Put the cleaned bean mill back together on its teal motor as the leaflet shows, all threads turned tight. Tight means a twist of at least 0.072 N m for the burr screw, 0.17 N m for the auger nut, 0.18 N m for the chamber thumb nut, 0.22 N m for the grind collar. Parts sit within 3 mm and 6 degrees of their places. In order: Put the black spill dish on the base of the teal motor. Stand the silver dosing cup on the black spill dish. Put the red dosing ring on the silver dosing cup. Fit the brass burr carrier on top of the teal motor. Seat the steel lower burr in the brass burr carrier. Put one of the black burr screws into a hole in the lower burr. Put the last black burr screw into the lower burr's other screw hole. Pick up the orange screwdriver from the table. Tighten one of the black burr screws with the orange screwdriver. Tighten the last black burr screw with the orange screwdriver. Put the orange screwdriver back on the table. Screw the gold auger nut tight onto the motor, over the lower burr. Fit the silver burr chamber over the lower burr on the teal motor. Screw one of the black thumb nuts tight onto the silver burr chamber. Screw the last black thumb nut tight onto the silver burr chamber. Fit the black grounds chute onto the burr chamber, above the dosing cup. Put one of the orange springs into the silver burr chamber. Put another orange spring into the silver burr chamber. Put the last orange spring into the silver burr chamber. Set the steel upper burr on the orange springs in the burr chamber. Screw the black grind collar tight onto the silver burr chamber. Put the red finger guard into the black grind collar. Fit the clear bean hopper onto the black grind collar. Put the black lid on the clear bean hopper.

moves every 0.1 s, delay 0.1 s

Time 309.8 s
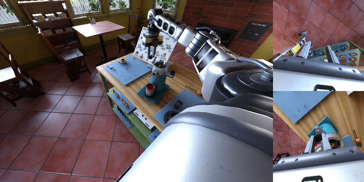C547 R521579400500600500594500533024e557536338 L399585248500600500479500598052e382539178 E458547

hold
R500509500
R501518500500501500500
R501519500500508500500
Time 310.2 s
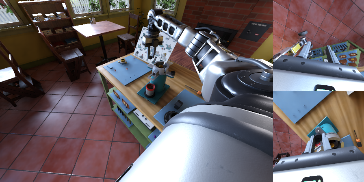C547 R521583400500600500594500533024e557537338 L399585248500600500479500598052e382539179 E458547

R501515500500516500500
R500513500500524500500
R500511500500527500500
R500506500500517500500
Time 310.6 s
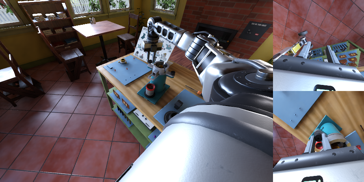C547 R521589400500600500600500506024e557539338 L399585248500600500479500598052e382539179 E458547

R500503500500506500500
hold
hold
hold
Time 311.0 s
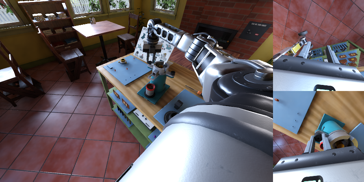C547 R521590401499600500600501495024e557539338 L399585248500600500479500598052e382539178 E458547

hold
R501502499500513500500
R501503499500525500500
R501502499499518500500
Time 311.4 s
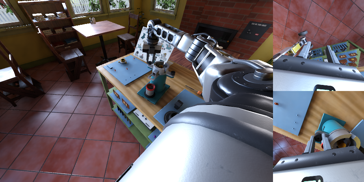C547 R521590401499600501597501474024e557540338 L399585248500600500479500598052e382539179 E458547

R501502499499507500500
hold
hold
R502502499499524500500
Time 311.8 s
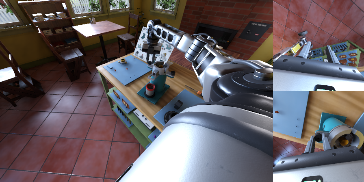C547 R521590401499600500596501471024e557540338 L399585248500600500479500598052e382539179 E458547

R502502499499548500500
R502502499499556500500
R502502499499557500500
R502502499499558500500
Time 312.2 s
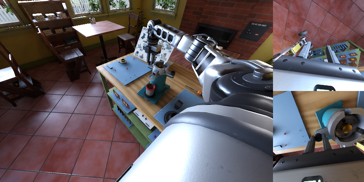C547 R521590401499600501549501413024e557541338 L399585248500600500479500598052e382539179 E458547

R502502499499558500500
R502502499499558500500
R502502499499557499500
R501502499499557499500
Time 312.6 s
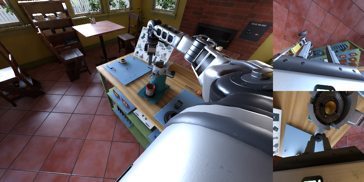C547 R521590401499600501465501406024e557541338 L399585248500600500479500598052e382539179 E458547

R501502499499558500500
R501502499499558500500
R501502499499558500500
R501502499499558500500
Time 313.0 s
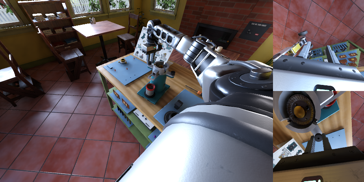C547 R521590401500600501403500476024e556542338 L399585248500600500479500598052e382539179 E458547

R501502499499558500500
R501502499499557500500
R501502499499557501500
R501502499499558501500
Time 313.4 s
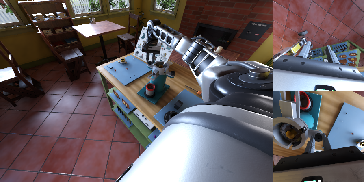C547 R521590400500600500419500558024e556543337 L399585248500600500479500598052e382539179 E458547

R501502499499558500500e497506499
R501502499499558500500
R501502499499558500500
R501502499499558500500
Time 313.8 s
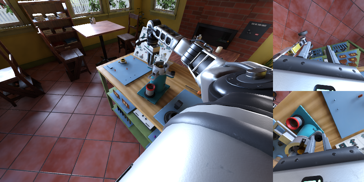C547 R521590401500600500481500598024e555545337 L399585248500600500479500598052e382539179 E458547

R501502499499557500500
R501502499499557500500
R501502499499554500500
R501502499499534500500
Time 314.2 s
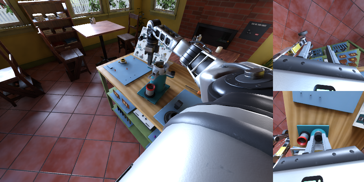C547 R521590401500600500560500580024e554546337 L399585248500600500479500598052e382539179 E458547

R501502499499512500500
hold
hold
R501501499499501500510
R501500499499496500500
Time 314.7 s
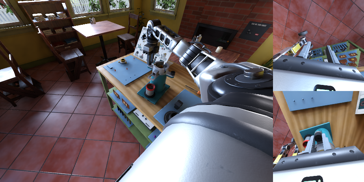C547 R521590401500600500569500572029e554547337 L399585248500600500479500598052e382539179 E458547

R501500499500475500500
R500499500500454501500
R500499500500444500500
R500500500500441500500
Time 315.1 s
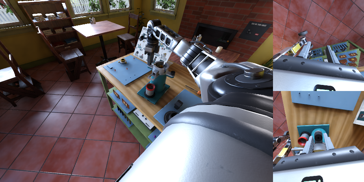C547 R521590400500600500518500598034e555545337 L399585248500600500479500598052e382539179 E458547

R499500500500441500500
R500500500500441500500
R500500500500441500500
R500500500500441500500
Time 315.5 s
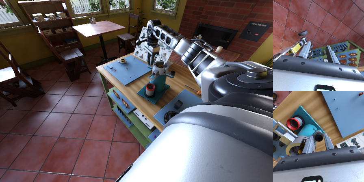C547 R521590400500600500434500575034e555544337 L399585248500600500479500598052e382539179 E458547

R501500500500442500500
R500500500500442501500
R500500500500441501500
R500500500500441500500
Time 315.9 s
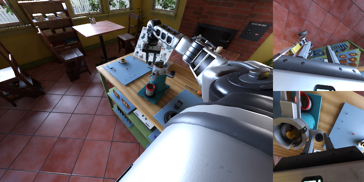C547 R521590400500600500400500508034e556542338 L399585248500600500479500598052e382539179 E458547

R500500500501441500500
R501500500501441500500
R501500500500442500500
R500500500500442500500
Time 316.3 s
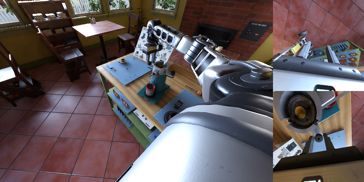C547 R522590400500600500439500421034e557541338 L399585248500600500479500598052e382539179 E458547

R499500500500441500500
R500500500500441500500
R500500500500441500500
R500500501500441500500
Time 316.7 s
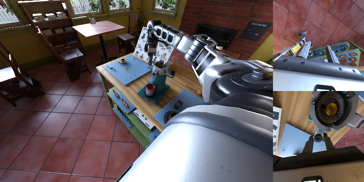C547 R521590400500600500513500401034e557540338 L399585248500600500479500598052e382539179 E458547

R500500501500442500500
R499500500500442500500
R500500500500441500500
R500500500500441500500
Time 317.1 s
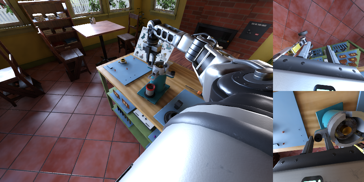C547 R521590400500600500585500447034e557539338 L399585248500600500479500598052e382539179 E458547

R500500500500442500500
R500500500500445500479
R500499500500466500500
R500500500500488500500
